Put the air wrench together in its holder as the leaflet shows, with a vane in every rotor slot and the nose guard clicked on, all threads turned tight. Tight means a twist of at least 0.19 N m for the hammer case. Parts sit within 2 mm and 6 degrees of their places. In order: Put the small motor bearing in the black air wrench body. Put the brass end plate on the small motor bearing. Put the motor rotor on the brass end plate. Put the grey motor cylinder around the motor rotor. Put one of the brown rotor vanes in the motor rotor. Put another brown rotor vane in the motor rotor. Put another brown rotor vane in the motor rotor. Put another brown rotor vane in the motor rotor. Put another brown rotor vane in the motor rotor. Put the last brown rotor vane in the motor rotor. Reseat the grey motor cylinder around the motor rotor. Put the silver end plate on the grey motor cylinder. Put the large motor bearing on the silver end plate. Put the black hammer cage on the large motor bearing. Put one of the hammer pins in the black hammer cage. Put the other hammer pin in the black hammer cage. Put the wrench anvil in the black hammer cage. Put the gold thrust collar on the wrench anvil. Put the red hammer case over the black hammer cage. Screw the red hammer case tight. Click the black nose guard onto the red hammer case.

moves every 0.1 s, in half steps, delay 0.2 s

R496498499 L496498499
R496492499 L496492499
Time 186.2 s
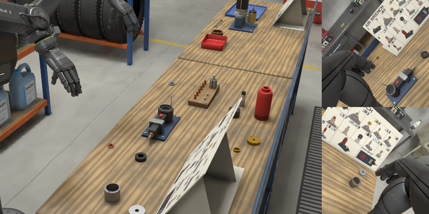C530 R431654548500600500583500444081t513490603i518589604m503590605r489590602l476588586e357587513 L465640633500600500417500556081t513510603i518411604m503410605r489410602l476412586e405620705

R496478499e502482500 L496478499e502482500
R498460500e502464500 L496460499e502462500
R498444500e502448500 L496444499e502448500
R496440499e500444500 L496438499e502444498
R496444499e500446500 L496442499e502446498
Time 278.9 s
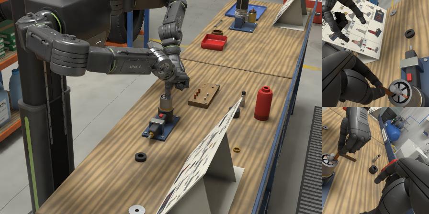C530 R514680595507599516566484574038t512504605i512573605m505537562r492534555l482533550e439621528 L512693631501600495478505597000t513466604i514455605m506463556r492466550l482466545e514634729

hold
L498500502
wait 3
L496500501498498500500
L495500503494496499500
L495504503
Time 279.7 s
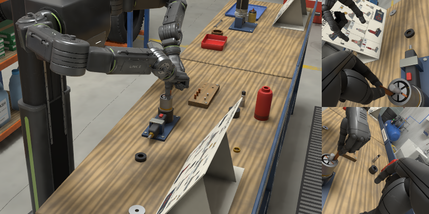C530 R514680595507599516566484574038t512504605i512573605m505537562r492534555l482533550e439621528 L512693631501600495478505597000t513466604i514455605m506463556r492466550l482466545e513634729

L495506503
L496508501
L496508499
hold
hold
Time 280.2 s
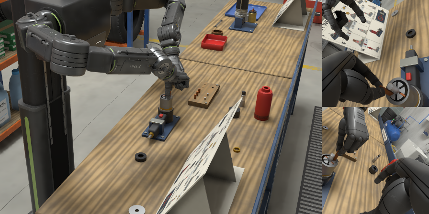C530 R514680595507599516566484574038t512504605i512573605m505537562r492534555l482533550e439621528 L511694632501600493477507597000t513466604i514455605m506463556r492466550l482466545e512635730

hold
L498498500
L498496500500498502500
L498496500498496502500
L500496502495494503500
L498500502
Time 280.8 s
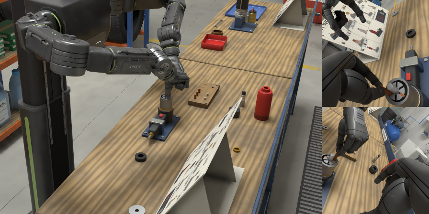C530 R514680595507599516566484574038t512504605i512573605m505537562r492534555l482533550e439621528 L511694632501600493476507597000t512466604i514455605m506463556r492466550l482466545e512635730

L498504502
L498506500
L498506500
hold
hold
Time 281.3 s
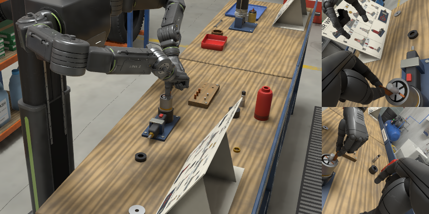C530 R514680595507599516566484574038t512504605i512573605m505537562r492534555l482533550e439621528 L511694632500600491474509596000t512466604i514455605m506463556r492466550l482466545e512636731

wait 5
L496498499
hold
hold
hold
L496508499498494498500
L496514499498490498500
L496520499498490498500
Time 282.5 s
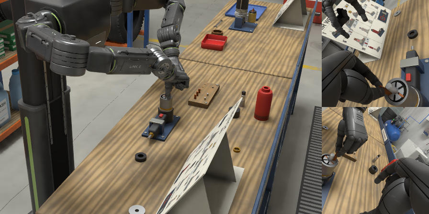C530 R514680595507599516566484574038t512504605i512573605m505537562r492534555l482533550e439621528 L511695632500600491474509596000t512466604i514455605m506463556r492466550l482466545e512636731

L496520499
hold
hold
L498502500
hold
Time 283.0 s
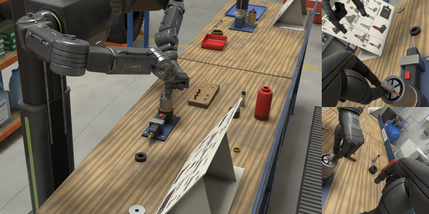C530 R514680595507599516566484574038t512504605i512573605m505537562r492534555l482533550e439621528 L511698631501599490469510595000t512466604i514455605m506463556r492466550l482466545e512638731

hold
hold
Lt501497499i500503499
Lt501500500i500501500
Lt500501500i500499500
L500496500t500502500i500498500
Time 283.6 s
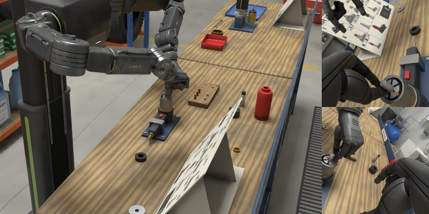C530 R514680595507599516566484574038t512504605i512573605m505537562r492534555l482533550e439621528 L511699631501599490469510595000t512466604i514455605m506463556r492466550l482466545e512639730

L510484502500502500500t500502500i500498500
L523474510502506500500t500503500i500497500
L533486542506518503500t500504500i499495500m500500502r500500502l500500501
L541508578507528505500t500504500m500500504r500501504
L551528603509536508500m500500504l500500501
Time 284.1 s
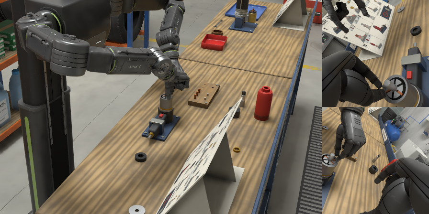C530 R514680595507599516566484574038t512504605i512573605m505537562r492534555l482533550e439621528 L513697632501600490470510595000t512469605i514452606m506463556r492466550l482466545e512637731

L561534611508538510500m500500504r500500503l500500501
L570536610508540512500m500500502l500500501
L572538608506542511500m500500502l500500501
R498500498 L570538606506542513500l501501503
L568538608506542513500r499500501
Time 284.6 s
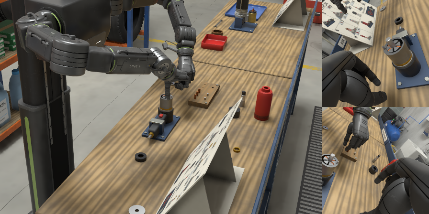C530 R514680595507599516566484574038t512504605i512573605m505537562r492534555l482533550e439621528 L525703654493600498496502600005t512473605i513448606m506463561r492466555l482466547e502634742

L568536608506542513500e524504478
L566538605506542513500
L560548594504538513500
L549558578504530511500
L530558550503520507500
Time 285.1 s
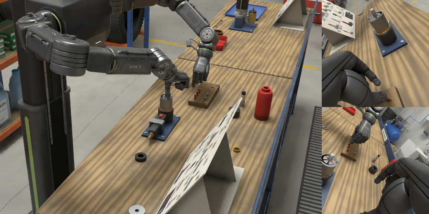C530 R514680595507599516566484574038t512504605i512573605m505537562r492534555l482533550e439621528 L540711676484599504525500597005t512473605i513448606m506464562r491466556l482467550e506636738

L512550524
hold
L496514501
hold
hold
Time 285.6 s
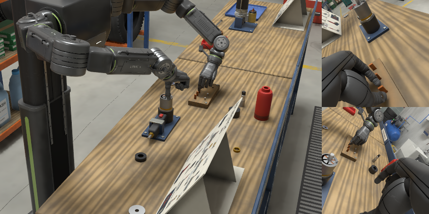C530 R514680595507599516566484574038t512504605i512573605m505537562r492534555l482533550e439621528 L546721685480598506536501593005t512473605i513448606m506464562r491466556l482467550e510639733

hold
Lt500497500i500504500
Lt501495500i501506500
L496498497t500495500i501506500
Lt500495500i501506500
L496494497t500495500i501505499
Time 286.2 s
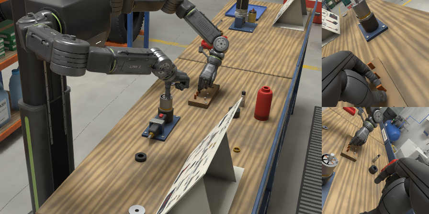C530 R514680595507599516566484574038t512504605i512573605m505537562r492534555l482533550e439621528 L545721685481598507536500593000t513470605i513452606m506464562r491466556l482467550e510640733

L496472497t500495500
L491446492500498500500t500496498i500505498r500500499
L475428467500490500500t501494497i501507497m500500497r500500497l500500498
L454424441500480498500
L438428418498472500500t501493498i501508498l500500498
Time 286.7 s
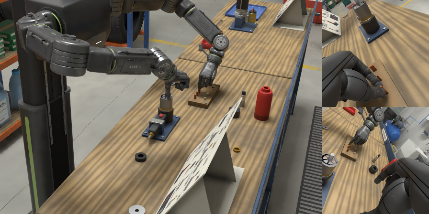C530 R514680595507599516566484574038t512504605i512573605m505537562r492534555l482533550e439621528 L545718684481598507536500593000t512467605i514455606m506463562r491466556l482467550e509638734

L429430408496470499500i501507498m500500497r500500498l500500498
L427432406496468499500
L426432403496468501500
L426432403496468501500i501505498m500500498r500499498l500499498e497484508
L426432403496468501500
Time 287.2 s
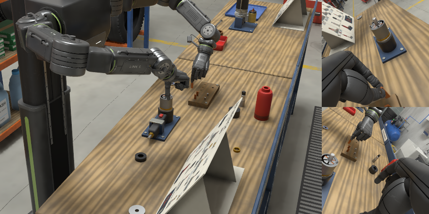C530 R514680595507599516566484574038t512504605i512573605m505537562r492534555l482533550e439621528 L534703669481598504519500598000t512468605i514458605m506463558r491466552l482467547e503634741

L426432403496468501500
L426432403495468503500
L426432403495468503500
L426440405495470503500
L433474411495470503500e546488445
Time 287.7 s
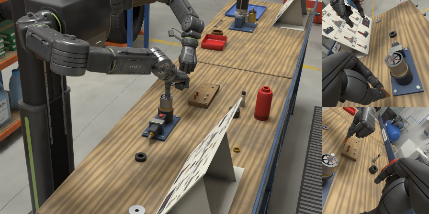C530 R514680595507599516566484574038t512504605i512573605m505537562r492534555l482533550e439621528 L519689649481598498496502600000t512469605i514458605m506463556r491465550l482466545e503631741

L443510421497474504500t502491497i500503499e552492436
L459548446497482504500
L474566473
L487554494
L493532503
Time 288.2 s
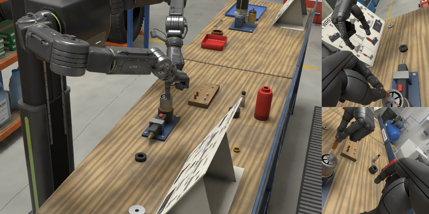C530 R514680595507599516566484574038t512504605i512573605m505537562r492534555l482533550e439621528 L507686631480598492476503597000t512468605i514457605m506463556r491465550l482466545e512629731

hold
hold
hold
hold
hold
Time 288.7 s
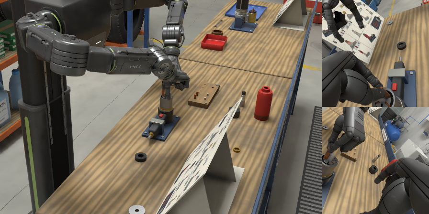C530 R514680595507599516566484574038t512504605i512573605m505537562r492534555l482533550e439621528 L505693631479597491475504597000t513468605i514457605m506463556r491465550l482466545e513632729

L498500498502494500500
L501500496504490501500
L501500496504490501500
hold
hold
hold
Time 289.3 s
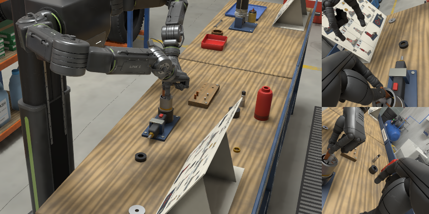C530 R514680595507599516566484574038t512504605i512573605m505537562r492534555l482533550e439621528 L506693630479597492471502596000t513468605i514457605m506463556r491465550l482466545e514632729

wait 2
L496500501
L493502503498500500500
L493504503
L496508501
L496508501
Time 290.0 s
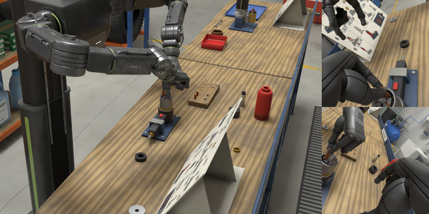C530 R514680595507599516566484574038t512504605i512573605m505537562r492534555l482533550e439621528 L506693630479597492470502595000t513468605i514457605m506463556r491465550l482466545e514632729

L498508500
hold
hold
hold
hold
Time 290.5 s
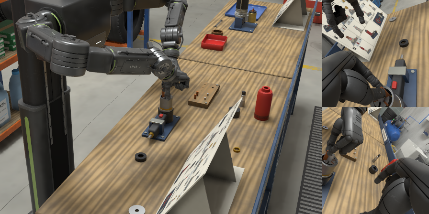C530 R514680595507599516566484574038t512504605i512573605m505537562r492534555l482533550e439621528 L505695630479597491470502595000t513468605i514457605m506463556r491465550l482466545e514633729

L496504499501502496500
L494510499503502492500
L494520499504502491500
L494526499501502492500
L496526499501502494500
L496522499
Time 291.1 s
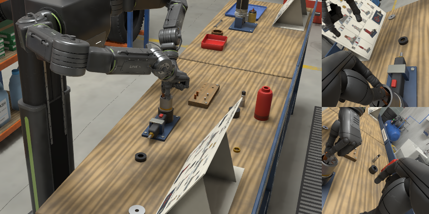C530 R514680595507599516566484574038t512504605i512573605m505537562r492534555l482533550e439621528 L505697630483598493471502596000t513468605i514457605m506463556r491465550l482466545e514634728

L498512500501500496500
L498506500
hold
hold
hold
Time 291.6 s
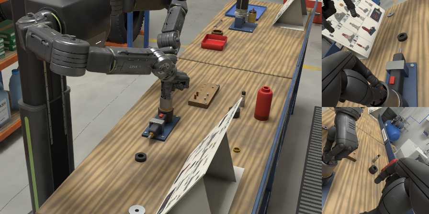C530 R514680595507599516566484574038t512504605i512573605m505537562r492534555l482533550e439621528 L505701630485599493472503596000t513468605i514457606m506463556r491465550l482466545e515636727

R489480482 Lt501496499i500502499
R480460462 Lt500501500i500499500
R473442444 L498500500500498500500
R471440444 L498496500t500502500i500498501
R479456460 L502472498500500500500t500502500i499497501
L509442496t500503500i499496501
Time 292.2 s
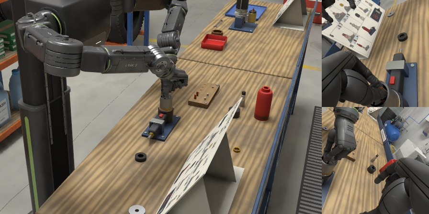C530 R511674589507598516566483573038t512504605i512573605m505537562r492534555l482533550e432620524 L505700630485599493471502596000t512469605i514457605m506463556r491465550l482466545e515636727

L517406495t500506500i499491500m500500502r500500502l500500501
L522390500500504500500t500504499i499493499m500500504r500500503
L525400531498512498500t500501500m500500505l500500501
L527430566499524494500i500498500m500500502l501502503
L538476592500532490500m499500502r500500502
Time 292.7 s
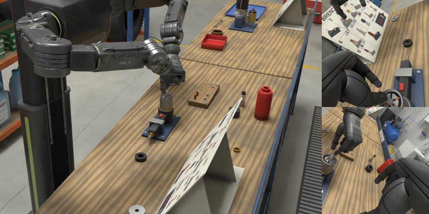C530 R510670585507599516566484573038t512504605i512573605m505537562r492534555l482533550e429620523 L508688629485599493472502596005t512475605i513450606m506463558r491466552l481466546e514631728

L553516601500538490500m499500502l501501503
L566546599500538490500
L570562596502538490500m500500501r500500501
L571566594502536490500l500500501
L569568594502536490500r500501501
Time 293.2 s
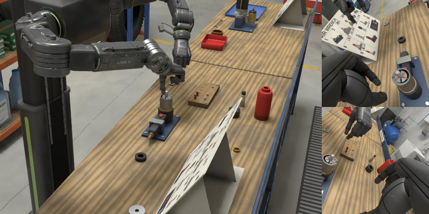C530 R509670585507599516566484574038t512504605i512573605m505537562r492534555l482533550e429620523 L517683646490599495493504600006t512474605i513448606m505464562r491466554l482468549e502630742

L567566593502536488500
L567568593504538489500
L565572589504536489500
L561580582506534491500e528506479
L544594561503524492500e534510469
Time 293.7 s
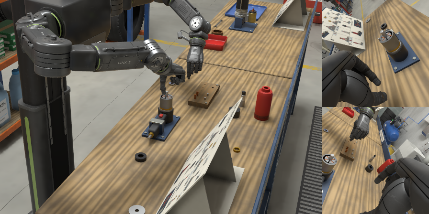C530 R510670585507599516566484573038t512504605i512573605m505537562r492534555l482533550e429620523 L532697666496600497519503598006t512474605i513448606m505464562r492466556l482468550e498633745

L527604539503516494500
L511592518
L503566507
L498534502
hold
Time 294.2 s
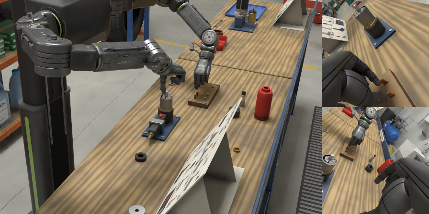C530 R510670585507599516566484574038t512504605i512573605m505537562r492534555l482533550e429620523 L542718678499600499536501593006t512474605i513448606m505464562r492466556l482468550e505636739

L496502499
hold
hold
Lt500494500i500506500
hold
Lt500494500i501507500
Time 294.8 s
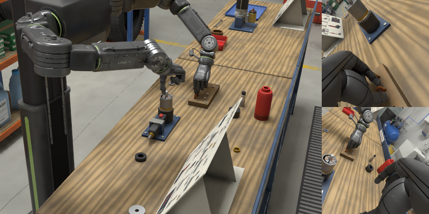C530 R510670585507599516566484574038t512504605i512573605m505537562r492534555l482533550e429620523 L542721678500600500536500593005t512474605i513448606m505464562r492466556l482468550e506637739

Lt500494500i501506499
L496484497t501497499
L497458495500502500500t501492497i501508497m500500498r500500498l500499498
L488438486500512500500m500500497l501500498
L477436471502526500500i501508497r500500497
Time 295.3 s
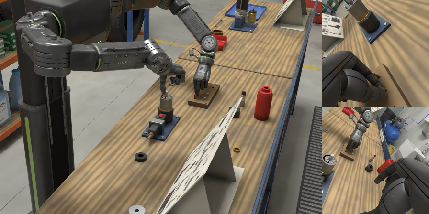C530 R510670585507599516566484574038t512504605i512573605m505537562r492534555l482533550e429620523 L542721678500600500536500593000t512467605i514455606m505464562r492466556l482468550e505637739

L465442457502538500500m500500497l500500498
L461450446502544502500r500500498l500500498
L459456444502546502500m500500497r500500498
L461458444500546502500e533488465
L459458446500546502500r500499498l500499499
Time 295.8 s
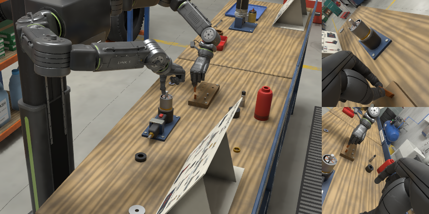C530 R510670585507599516566484574038t512504605i512573605m505537562r492534555l482533550e429620523 L537708671500600501555500584000t513467604i514455606m505463558r492467552l482467547e507634737

L459458446500546502500
L459458446502546502500
L459458444502546502500
L459458444499546504500
L459458446499546504500
